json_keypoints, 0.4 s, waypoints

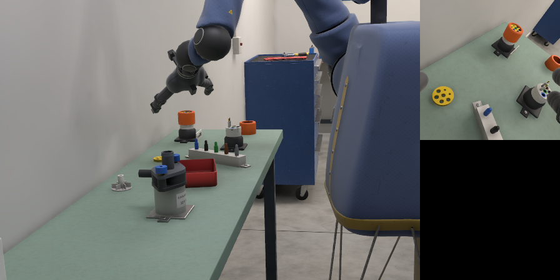R 574 -233 200, 22 -83 -51, -85 -42 31, 142, tips 0 -83 177, 15 81 179, -15 81 179. Base. Camera 338 1512 435, 9 -98 -20, -100 -8 -4
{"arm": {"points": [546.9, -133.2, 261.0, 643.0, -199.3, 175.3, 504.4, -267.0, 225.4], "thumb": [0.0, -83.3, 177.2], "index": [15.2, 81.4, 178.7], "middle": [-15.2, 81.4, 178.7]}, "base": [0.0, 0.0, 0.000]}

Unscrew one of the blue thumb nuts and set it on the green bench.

{"arm": {"points": [541.4, -75.3, 271.6, 629.9, -148.6, 196.2, 505.9, -195.5, 215.3], "thumb": [0.0, -71.5, 176.5], "index": [15.2, 62.9, 178.0], "middle": [-15.2, 62.9, 178.0]}, "base": [0.1, 0.0, 0.000]}
